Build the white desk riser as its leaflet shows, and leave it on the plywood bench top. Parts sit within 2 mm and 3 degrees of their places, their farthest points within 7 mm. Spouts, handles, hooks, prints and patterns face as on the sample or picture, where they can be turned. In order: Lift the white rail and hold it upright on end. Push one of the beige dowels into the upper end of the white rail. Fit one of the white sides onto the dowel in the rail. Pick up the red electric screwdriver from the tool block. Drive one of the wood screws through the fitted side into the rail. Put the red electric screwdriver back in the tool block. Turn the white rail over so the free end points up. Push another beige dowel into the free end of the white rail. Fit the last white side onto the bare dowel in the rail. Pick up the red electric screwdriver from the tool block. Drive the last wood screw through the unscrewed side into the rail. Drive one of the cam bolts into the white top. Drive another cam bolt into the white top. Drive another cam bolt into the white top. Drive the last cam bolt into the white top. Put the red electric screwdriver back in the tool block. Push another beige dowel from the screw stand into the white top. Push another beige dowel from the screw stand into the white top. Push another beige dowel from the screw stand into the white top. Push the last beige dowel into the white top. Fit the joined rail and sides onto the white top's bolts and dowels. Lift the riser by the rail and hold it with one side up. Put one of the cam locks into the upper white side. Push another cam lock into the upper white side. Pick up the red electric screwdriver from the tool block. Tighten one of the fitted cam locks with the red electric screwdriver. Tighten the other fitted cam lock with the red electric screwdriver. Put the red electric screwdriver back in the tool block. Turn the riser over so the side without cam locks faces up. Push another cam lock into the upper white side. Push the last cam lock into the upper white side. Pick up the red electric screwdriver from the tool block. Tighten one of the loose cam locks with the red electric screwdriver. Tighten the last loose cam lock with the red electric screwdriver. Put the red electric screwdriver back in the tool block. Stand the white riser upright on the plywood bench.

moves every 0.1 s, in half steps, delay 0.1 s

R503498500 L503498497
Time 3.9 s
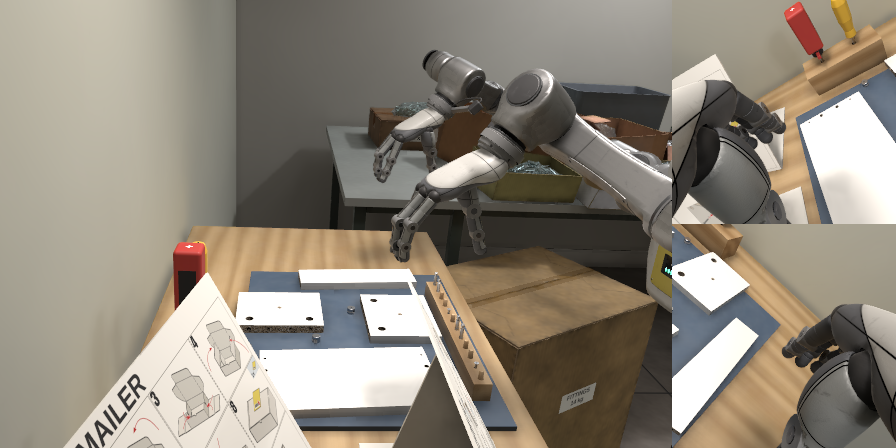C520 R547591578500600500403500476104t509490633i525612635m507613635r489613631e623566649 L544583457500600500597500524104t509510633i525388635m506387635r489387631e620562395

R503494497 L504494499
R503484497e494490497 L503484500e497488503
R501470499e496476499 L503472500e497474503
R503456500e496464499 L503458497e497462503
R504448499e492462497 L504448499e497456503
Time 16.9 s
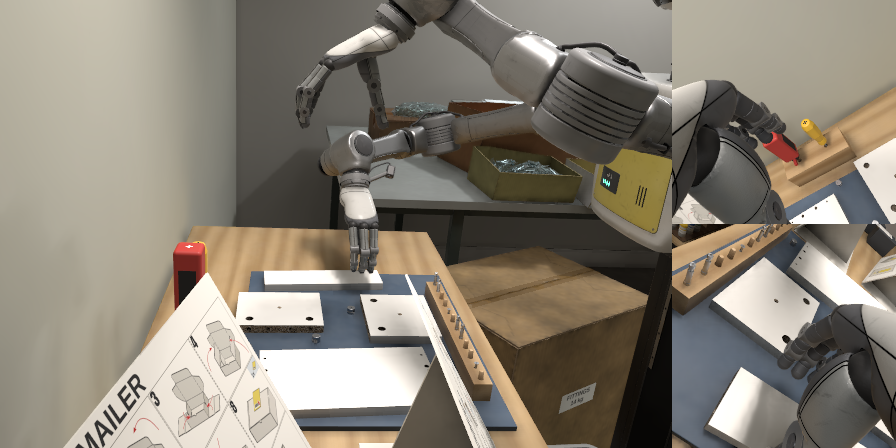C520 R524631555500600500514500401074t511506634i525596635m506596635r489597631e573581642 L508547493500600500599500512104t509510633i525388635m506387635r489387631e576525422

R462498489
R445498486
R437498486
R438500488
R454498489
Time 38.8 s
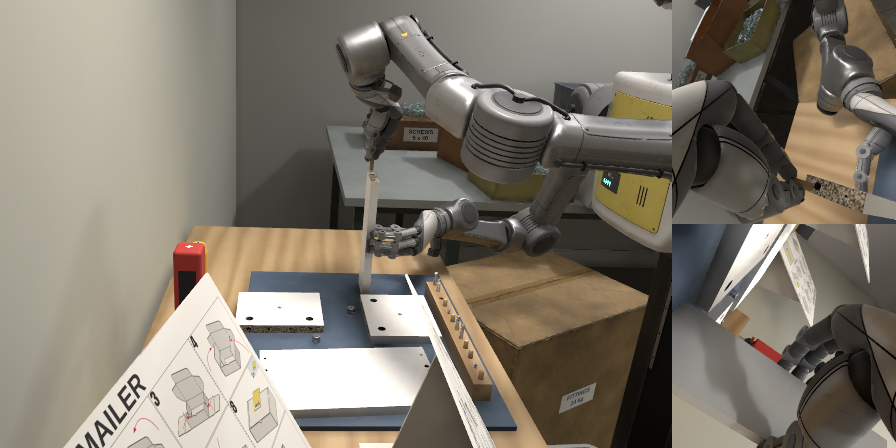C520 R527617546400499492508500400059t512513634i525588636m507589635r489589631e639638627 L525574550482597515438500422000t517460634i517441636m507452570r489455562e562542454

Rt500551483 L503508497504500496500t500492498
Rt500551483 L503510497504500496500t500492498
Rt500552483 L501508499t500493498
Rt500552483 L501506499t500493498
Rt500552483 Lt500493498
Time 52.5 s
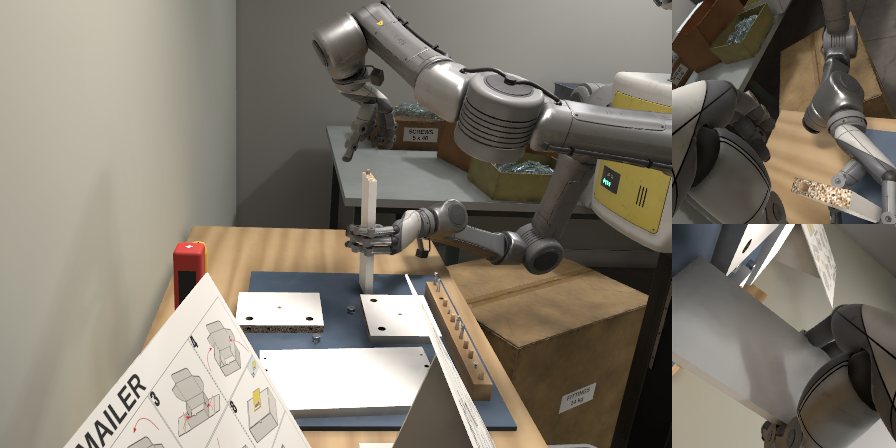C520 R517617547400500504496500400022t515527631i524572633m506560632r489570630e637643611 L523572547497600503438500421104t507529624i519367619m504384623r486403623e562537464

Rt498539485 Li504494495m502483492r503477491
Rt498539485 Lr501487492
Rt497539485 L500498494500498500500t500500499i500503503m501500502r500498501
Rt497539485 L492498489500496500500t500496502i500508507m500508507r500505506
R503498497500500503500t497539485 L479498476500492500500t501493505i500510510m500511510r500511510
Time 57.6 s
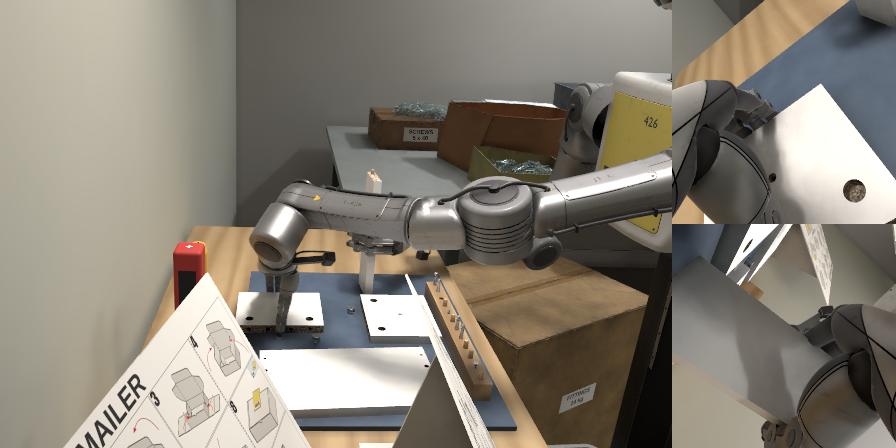C520 R518617547400496504496499400023t515527631i525573633m507561633r490570629e637642615 L486644514500600502510502400104t507521627i525376628m506377630r489376626e565573460

Rt493538485 Lt500492502i500505501m500502499r500503501
Rt493538485 Lt500485504i500507501m500503499r500504501
Rt493538485 Lt500484505i500507502
Rt493538485 Lt500484504i499508503m500505501r500503501
Rt493538485 Lt500485504
Rt493538485 Lt500485504
Rt493538485i499485497 Lt499486504r500504501
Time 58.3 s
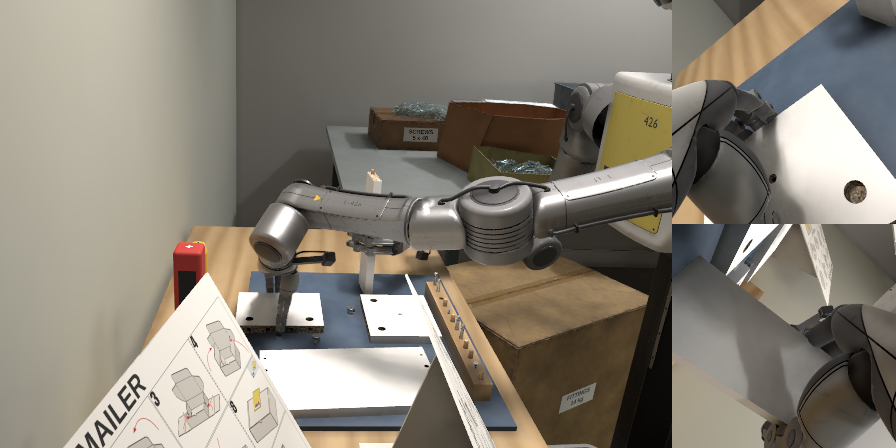C520 R518617547400496504496499400023t515527631i525573633m507561633r490570629e637642615 L486644513500600503510503400104t508519627i525378629m506378629r489378627e565573460

Rt493538485 Lt499486504
Rt493538485 L504494499t499486504i500508503
Rt493538485 L504488499t499485504r500503501
Rt493538485 L504476499t499485504
Rt493538485 L503460500t499485504
Rt493538485 L503444500t499485504
Rt493538485 L503430497t499485504e493462479
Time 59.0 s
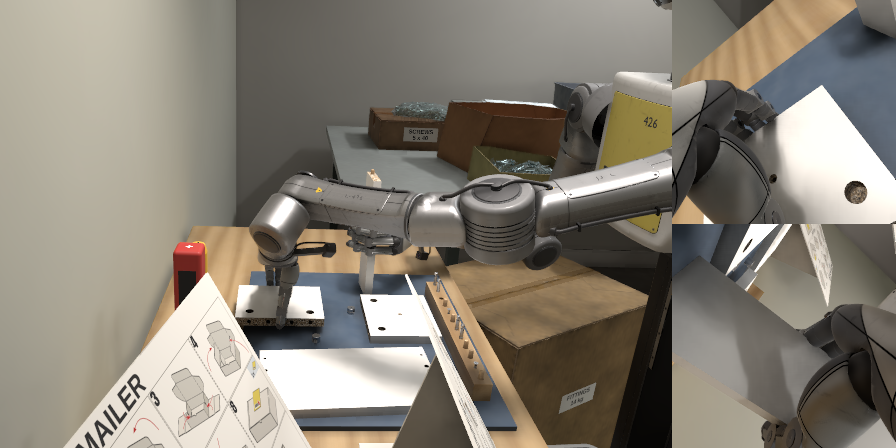C520 R518617547400496504496499400023t515527631i525573633m507561633r490570629e637642615 L486637514500600502510502400104t508519628i525378629m506378629r489378626e565571457

Rt493538485 L503416497t499485504m500505502
Rt493538485 L504404496501498499500t499485504
Rt493538485 L508398503t499485504
Rt493538485 L513398510500498500500t499485504
Rt493538485 L521402524500498500500t499485504e499452484
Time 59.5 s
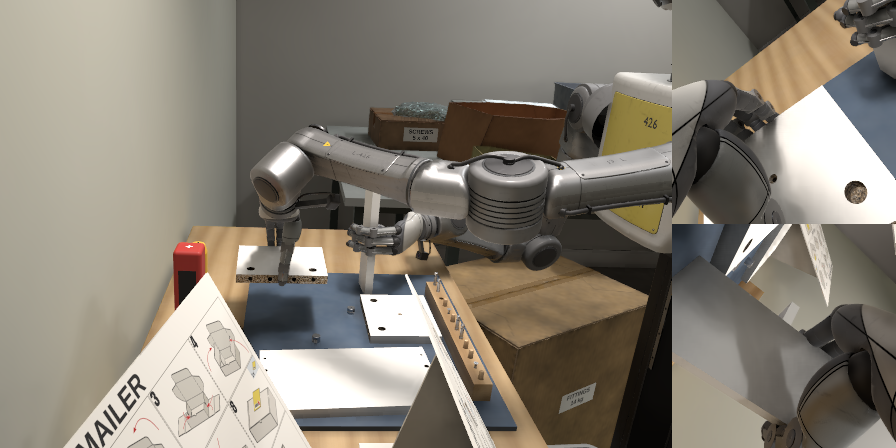C520 R518617547400496504496499400023t515527631i525573633m507561633r490570629e637642615 L487614514500600502511502401104t508519628i525378629m506378630r489378626e564559449

Rt493538485 L530408540t499485504m500505501e500448486
Rt493538485e496498504 L539414552501498499500t499485504
Rt493538485 L540416556t499485504
Rt493539485 L540414556500498500500t499485504
Rt493538485 L541416557500496500500t499485504
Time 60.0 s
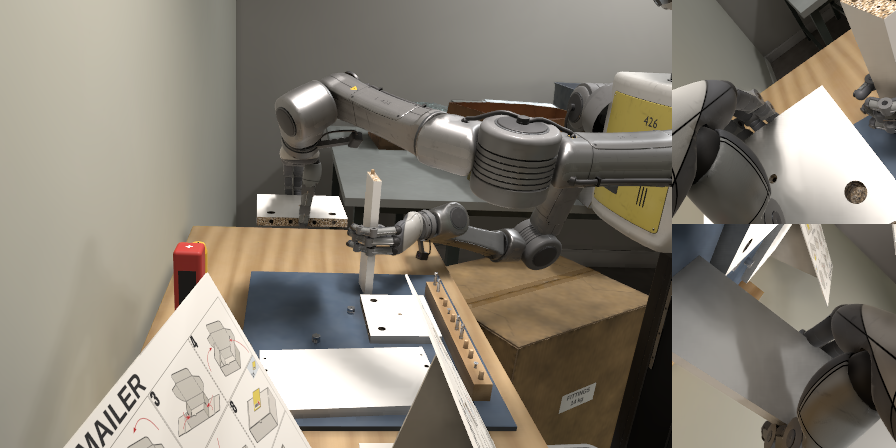C520 R518617547400496504496499400023t515527631i525572633m507561633r490570629e637642615 L496592527500600502513502401104t508519628i525378629m506378630r489378626e564545446

Rt493539485 L540416556t499485504
Rt493539485 L540422553t499485504
Rt493539485 L533436543t499485504
Rt493539485 L523454530501498499500t499485504
Rt493539485 L514476514t499485504i500507503
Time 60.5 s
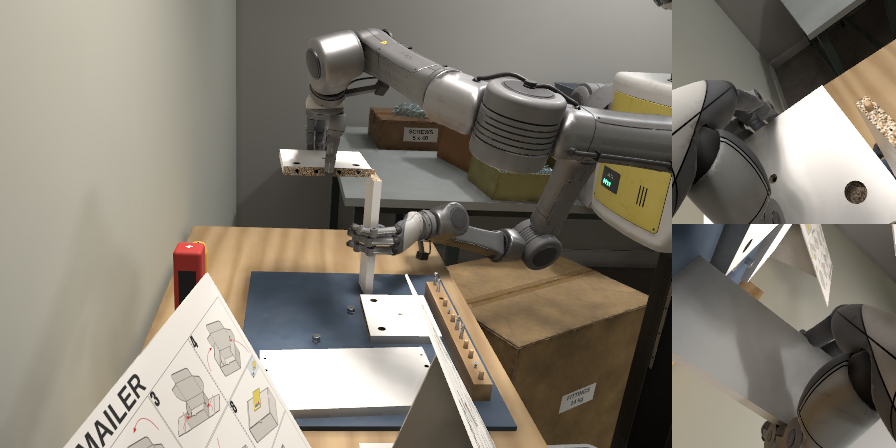C520 R518617548400496504496499400023t515527631i525572633m507561633r490570629e637642615 L504574539500600502515502401104t508519628i525378629m506378630r489378626e564536449

R503500497t493539485 L506490503t499485504
Rt493539485 Lt499485504
Rt493539485 Lt499485504
Rt493539485 Lt498485504
Rt493539485 Lt498485505
Rt493539485 Lt498484505
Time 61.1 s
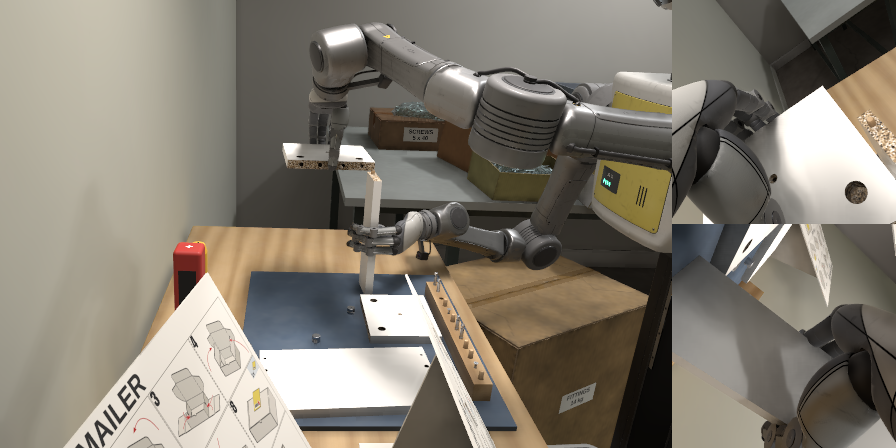C520 R518617547400496504496499400023t515527631i525572633m507561633r490570629e637642615 L504573540501600503515503401104t508520628i525377629m506378630r489378626e564535450

Rt493539485 Lt499484504
Rt493539485 Lt499484504
Rt493539485 Lt498484504
Rt493539485 Lt498484504
Rt493539485 Lt498484504
Rt493539485 L506498497t498484504
Rt493539485m500495498 L517498500t498484504
Rt493539485 L532500502t498484504
Rt493539485 L552502505500498500500t498484504e506494475
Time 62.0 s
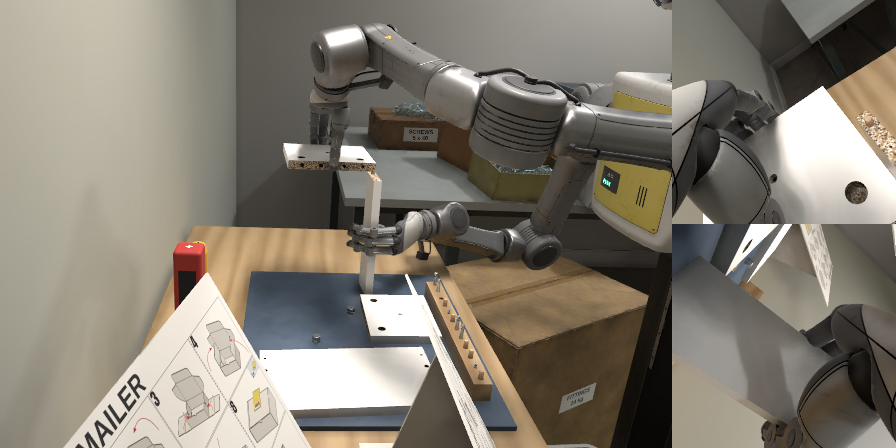C520 R518617548400496504496499400023t515527631i525572633m507561633r490570629e637642615 L505574540501600503515503401104t508519628i525377629m506378630r489378626e564536449

Rt493539485m499496499 L565502507t498484504r501503501e509490469
Rt493539485r500494498 L572502508500498500500t498484504i499507502
Rt493539485 L571504507t498484504
Rt493539485 L566506508500498497500t498484504
Rt493539485m500495498r500496499 L556506507t498484505
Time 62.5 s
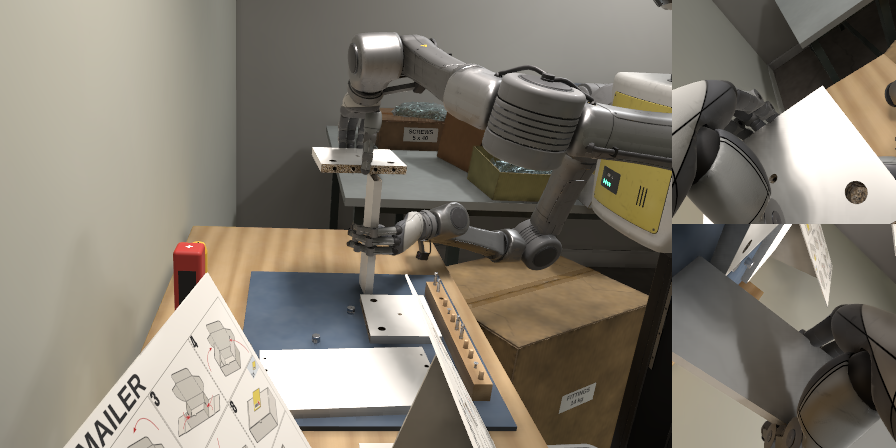C520 R518617547400496504496499400023t515527631i525572633m506561633r490569628e637642615 L521575542500600502517502401104t508519628i525377629m506378630r489377626e567534440

Rt493539485 L540512504501498499500t498484505
Rt493539485 L520514500t498484504r500503501
Rt493539485i499485496m500496499 L507514499t498484504
Rt493539485 L503512500t498484504
Rt493539485 L503510500t498484504
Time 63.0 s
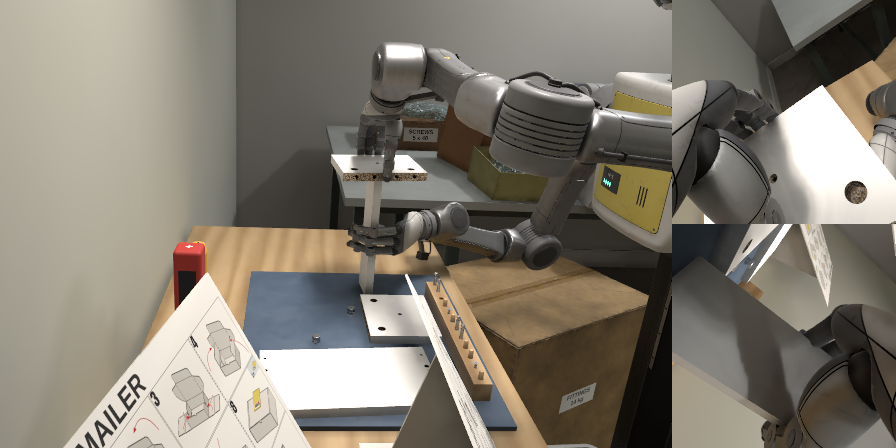C520 R518617547400496504496499400023t515527631i525572632m507561633r490569628e637642615 L529579543502600503518503402104t508519628i525377628m506377630r489377626e567536437

Rt493539485i499487498 L503506500t498484504i500507503
Rt493539485 L503504497t498484504r500504501
Rt493539485 L501506499t498484504
Rt493539485i498486497 Lt498484504
Rt493539485 Lt498484504r500503501
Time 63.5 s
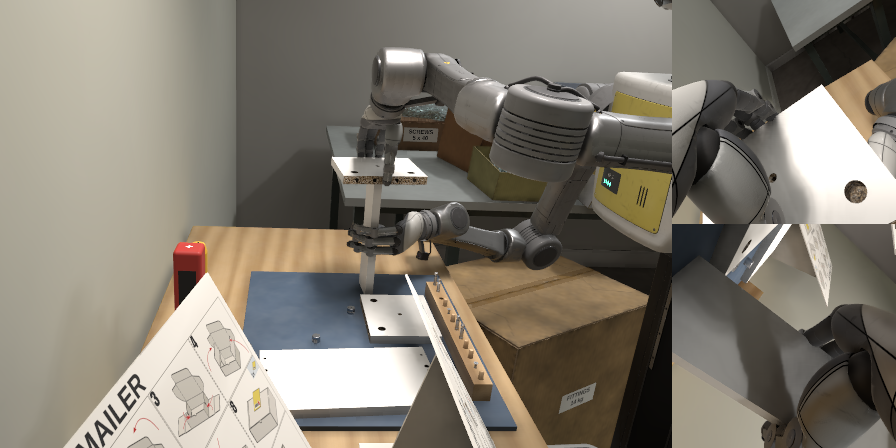C520 R518617547400496504496499400023t515527631i526573633m507561633r490569628e637642615 L529580543501600504518503402104t508519628i525377629m506377630r489377626e567537437

Rt493539485 Lt498484504
Rt493539485 Lt498484504
Rt493539485 Lt498484504
Rt493539485 Lt498484504
Rt493539485i499485497 L500502497t498484505
Rt493539485 L501502496t498484505
Rt493539485 L503502497t498484504
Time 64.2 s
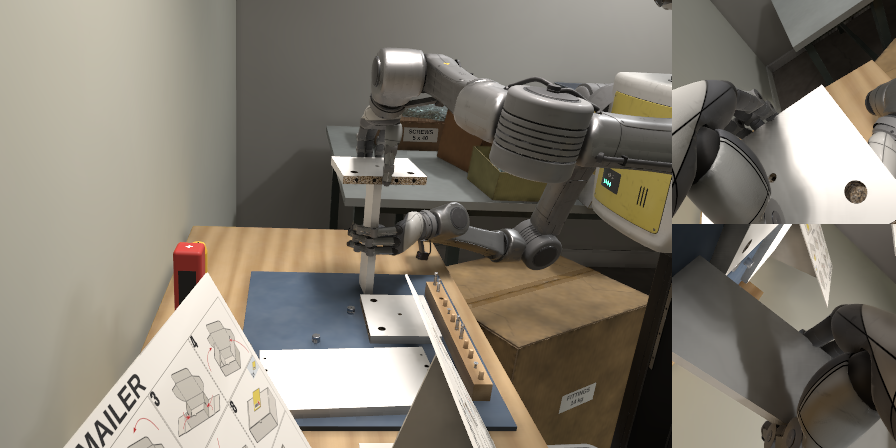C520 R518617547400496504496499400023t515527631i525572633m507561633r490569628e637642615 L529580543501600504518504402104t508519628i525377629m506377630r489377626e567537437

Rt493539485 L504502499t498484504
Rt493539485 L504504501t498484504
Rt493539485 Lt498484504
Rt493539485 L500502500t498484504m501505501
Rt493539485 L499502499t498484504r499504501
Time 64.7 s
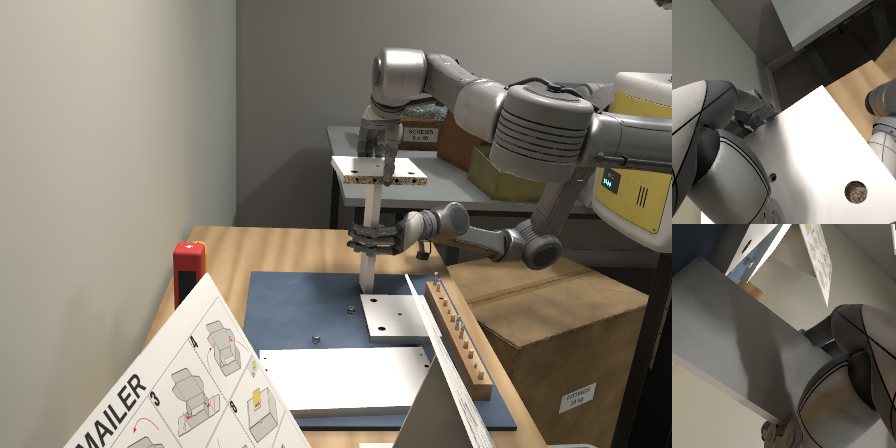C520 R518617547400496504496499400023t515527631i526572633m507561633r490569628e637642615 L529580543501600504518503402104t508519628i525377629m506377630r489377626e567537437

Rt493539485 L499502499t498484504i499507503
Rt493539485i498485496 L500502497t498484504
Rt493539485 L503502494t498484504r500503501e501492499
Rt493539485 L504502496t498484504e501492499
Rt493539485i499487497 L506502497t498485504m500506501e499496504
